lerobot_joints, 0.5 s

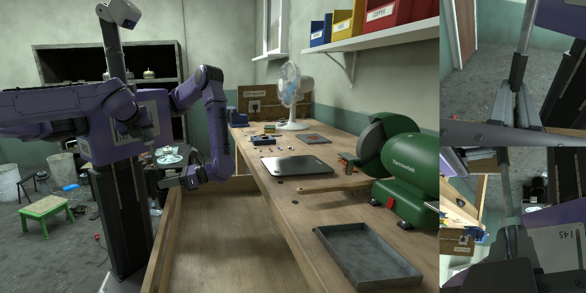R joints 113 60 82 128 -6 -82 120, 290 -60 324, -46 61 -65, -66 -72 -21, 17. L joints 119 -8 18 97 83 -99 53, 318 -42 157, -71 -68 -18, -68 73 -4, 10. Torso joints 682. Camera 933 -440 501, -63 72 -30, 76 65 -4
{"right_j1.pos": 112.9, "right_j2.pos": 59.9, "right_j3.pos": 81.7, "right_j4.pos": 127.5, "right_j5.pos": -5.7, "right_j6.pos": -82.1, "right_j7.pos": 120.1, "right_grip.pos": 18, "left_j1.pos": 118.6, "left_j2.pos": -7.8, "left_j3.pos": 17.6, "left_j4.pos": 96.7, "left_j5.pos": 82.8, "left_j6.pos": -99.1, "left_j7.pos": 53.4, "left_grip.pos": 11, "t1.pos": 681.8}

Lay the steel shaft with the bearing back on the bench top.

{"right_j1.pos": 112.1, "right_j2.pos": 59.6, "right_j3.pos": 80.6, "right_j4.pos": 128.3, "right_j5.pos": -8.9, "right_j6.pos": -80.6, "right_j7.pos": 119.5, "right_grip.pos": 18, "left_j1.pos": 118.9, "left_j2.pos": -7.2, "left_j3.pos": 18.6, "left_j4.pos": 97.1, "left_j5.pos": 83.3, "left_j6.pos": -100.2, "left_j7.pos": 54.1, "left_grip.pos": 0, "t1.pos": 681.8}
